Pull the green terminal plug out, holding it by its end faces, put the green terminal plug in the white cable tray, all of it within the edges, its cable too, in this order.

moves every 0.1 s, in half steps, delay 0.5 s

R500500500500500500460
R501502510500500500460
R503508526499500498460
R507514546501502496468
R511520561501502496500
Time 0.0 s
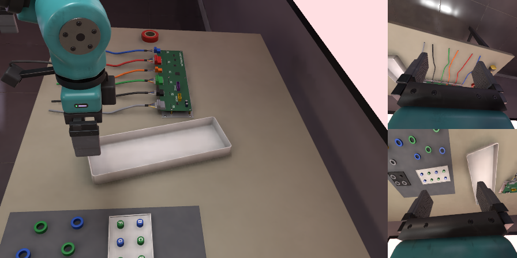C545 R462611351500600500482500598094 L393620453500600500483500598094

R514524579500502494500
R514528594502502493500
R515530604502502491500
R517532603502502491500
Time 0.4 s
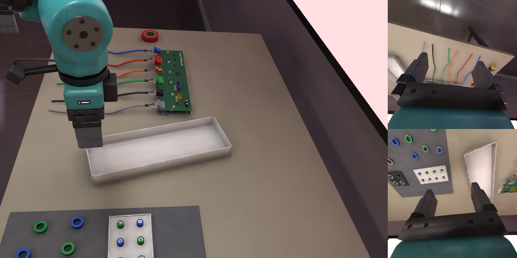C545 R463613356501600500483500599064 L393620453500600500483500598094

R516532601502502491500
R517532603502502491500
R518532605502502491500
R517532603502502491500
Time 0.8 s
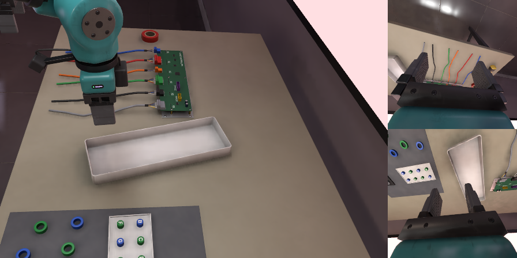C545 R467619376506600500484501599050 L393620453500600500482500598094

R517532603502502491500
R516532606502502491500
R516532606502502491500
R517530603502502491500
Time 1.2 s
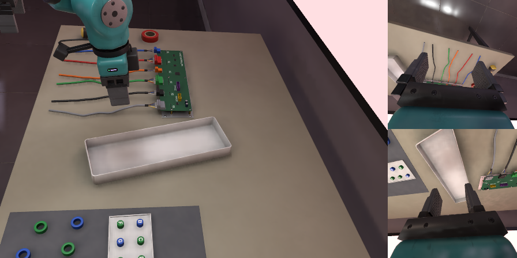C545 R470624395512599501486501599050 L393620453500600500482500598094

R517530603502502491500
R516532601502502491500
R516534599502502493500
R516536599502502493500
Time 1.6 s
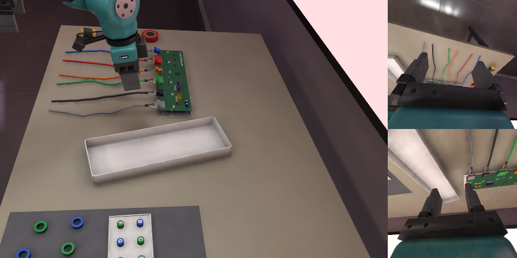C545 R474632421518598501488501599050 L393620453500600500482500598094

R515540587502502493500
R511546574
R509548554
R507544540499500498500
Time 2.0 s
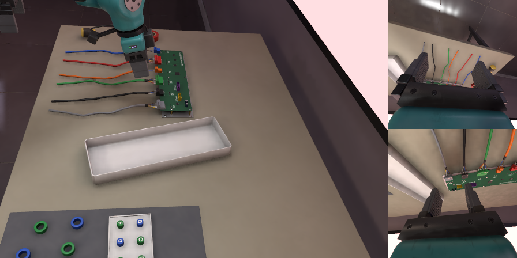C545 R478639443524597502489501599050 L393620453500600500483500598094

R504536530
R502528522
R502518514
hold
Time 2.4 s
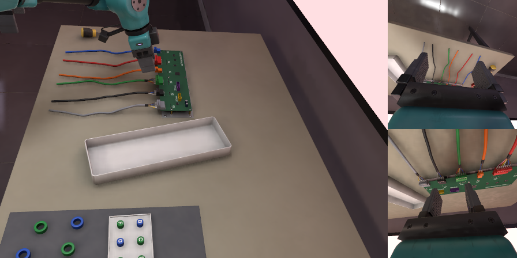C545 R480649459526596502490500600050 L393620453500600500482500598094

hold
hold
hold
R503512497
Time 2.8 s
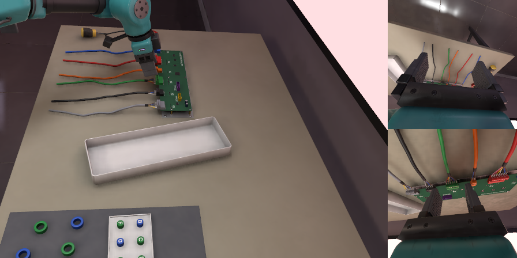C545 R481655464527596502491501600050 L393620453500600500482500598094

R505524495502500499500
R504536493
R505536495
R503534497500498500500
R501528498
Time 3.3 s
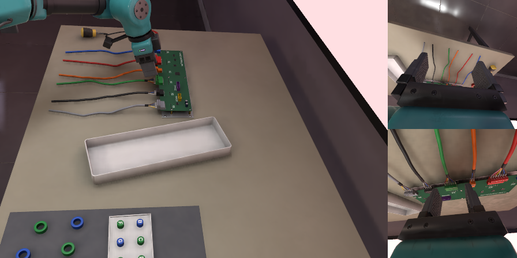C545 R481656464527596502490500600050 L393620453500600500482500598094

R500522500
R500516500
hold
hold
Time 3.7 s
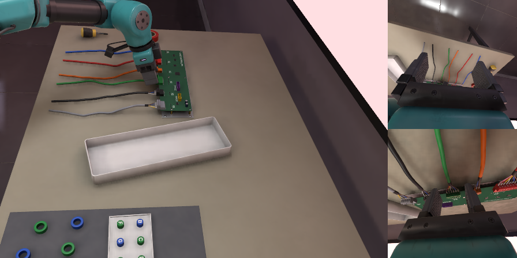C545 R482662463528596503490500600050 L393620453500600500482500598094

hold
R500500500500500500460
R500500500500500500460
R500500500500500500460
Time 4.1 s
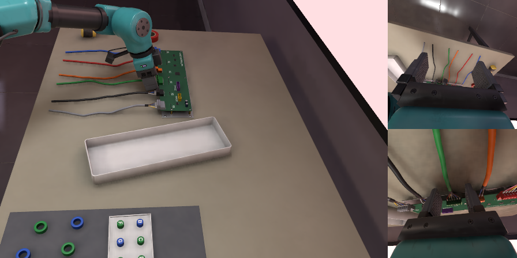C545 R482667462527596503490500599050 L393620453500600500482500598094

R500500500500500500463
R500500500
hold
hold
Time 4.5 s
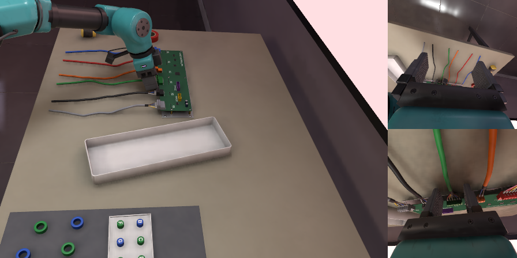C545 R482666462528596503490500599036 L393620453500600500482500598094

hold
R499500490500492500500
R498500484500488500500
R494500502500506500500
R492500517499524502500
R494500502501506502500 L500500500
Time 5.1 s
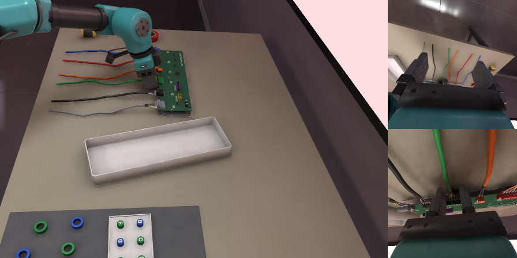C545 R482666463528596503490500599030 L393620453500600500483500598094

R495500483500482500500
R495500495500496500500 L500500500
R492500515499520502500
R494500502499504502500 L500500500
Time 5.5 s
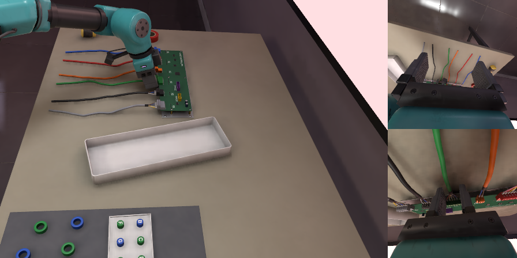C545 R482666463528596503490500600030 L393620453500600500483500598094

R496500485500482500500
R495500495500496500500 L498500501
R492500515500520500500
R492500502501504502500 L500500500
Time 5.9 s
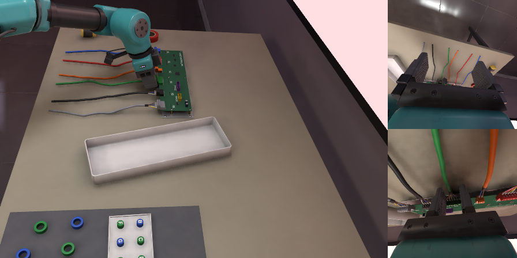C545 R481666463528596502493500600030 L393620453500600500483500598094

R496500485501482502500
R495500495500496500500 L500500500
R492500517498520501500
R491498513498514501500 L500500500
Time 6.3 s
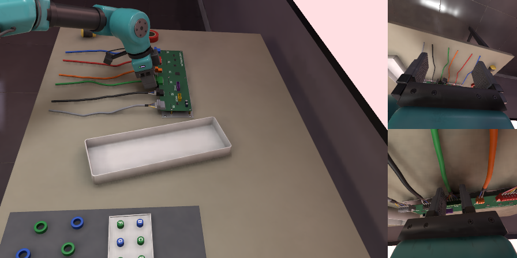C545 R481667463528596502493500600030 L393620453500600500483500598094

R493498498500492500500
R492498494 L500498500
R493500496
R496500499 L500500500
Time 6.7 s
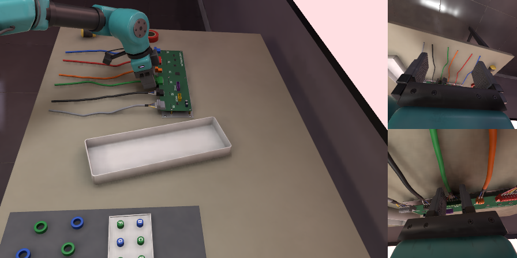C545 R480667463528596502494500600030 L393620453500600500483500598094

hold
hold
hold
R496484499501498502500
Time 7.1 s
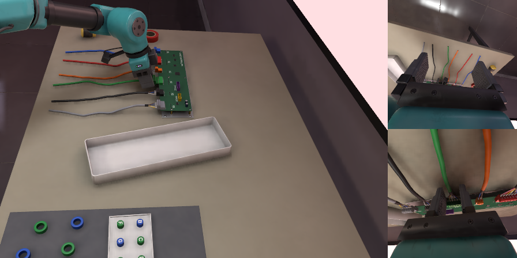C545 R479666462528596503490500600030 L393619453500600500482500598094

R489464499499498504500
R483444499500500506500
R478432496498500509500
R473414491499494511500 L499500498
R471408487499486511500
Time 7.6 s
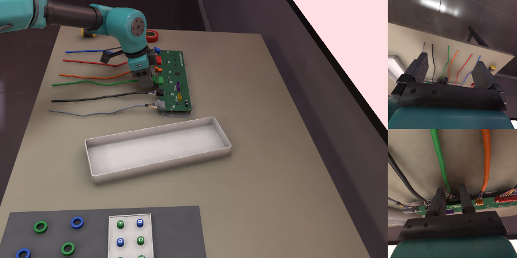C545 R479666462528596503490500600030 L393619454500600500482500598094

R479432479498474509500
R490460472497466505500
R496478470499462502500
R498480470501460502500
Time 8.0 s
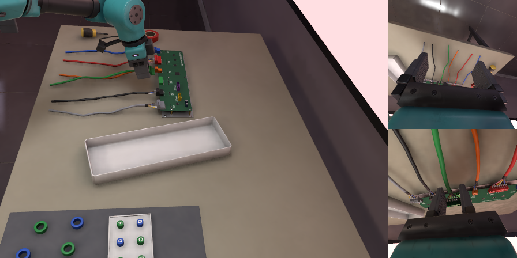C545 R475656462524597503490500599030 L393619454500600500482500598094

R498484470501462502500
R498486470498462501500
R496490470498462501500
R498492470501462502500
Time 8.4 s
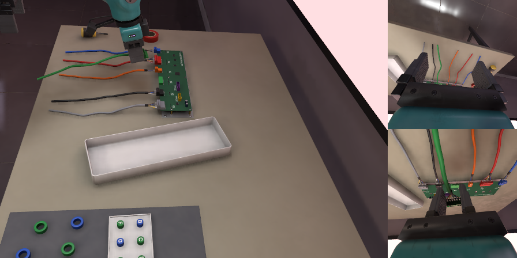C545 R471641457517598506469500595030 L393620453500600500482500598094

R497494468501462502500
R498494470498462501500
R496496470498460501500
R498498470498462501500
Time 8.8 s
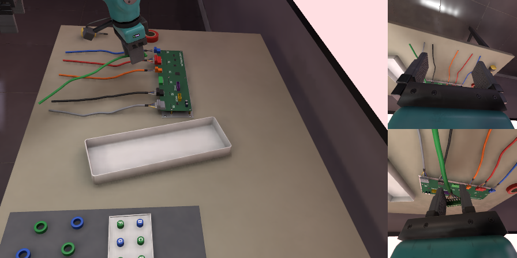C545 R470638451514598510445500584030 L393620453500600500482500598094

R497498468498462501500
R496502470498462501500
R498502471498462501500
R498502470498460501500
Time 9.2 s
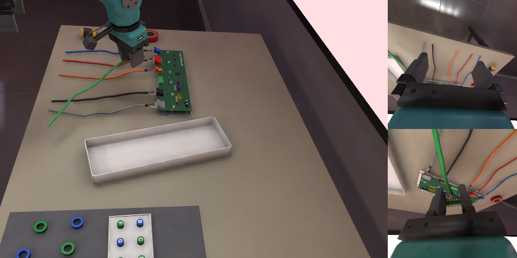C545 R469636444510599513422500562030 L393620453500600500483500598094

R497502468498462501500
R497502468498462501500
R496502470498462501500
R496504470498462501500
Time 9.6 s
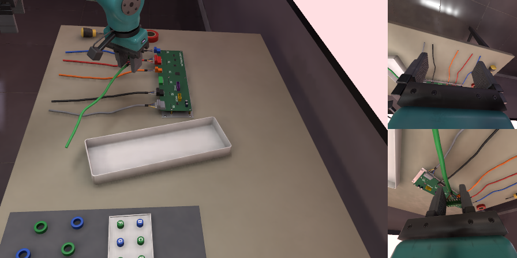C545 R469636438506599514408500540030 L393620453500600500482500598094

R497502468500462500500
R498502470500462500500
R498502470498462501500
R498504470498462501500
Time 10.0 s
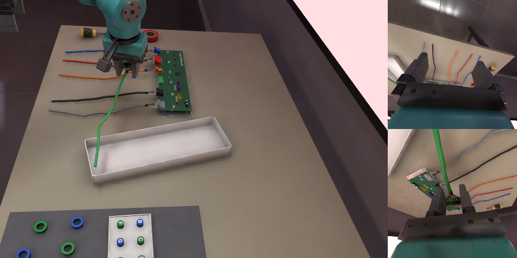C545 R468636430501599514400500508030 L393620453500600500482500598094

R497502468498460499500
R497502468498460499500
R498502470498462499500
R499504467500462500500
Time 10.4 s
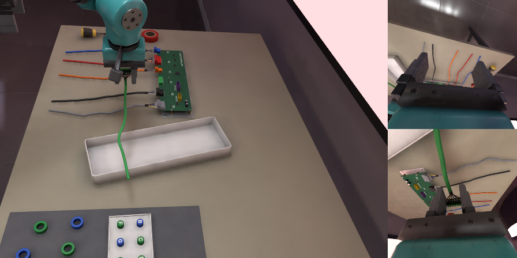C545 R467637424497599514402500479030 L393620453500600500483500598094

R497504468500462500500
R497504468498462499500
R498502470498462499500
R498502470499462498500
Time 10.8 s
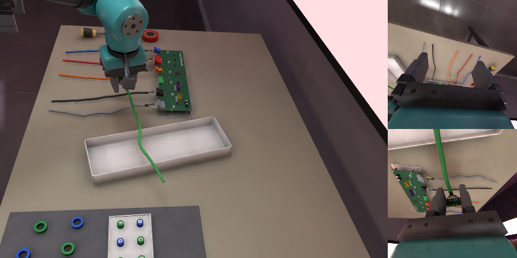C545 R467638417494599511413500451030 L393620453500600500482500598094

R497502468499462498500
R497502468499462498500
R499504467499462498500
R499502467499462498500
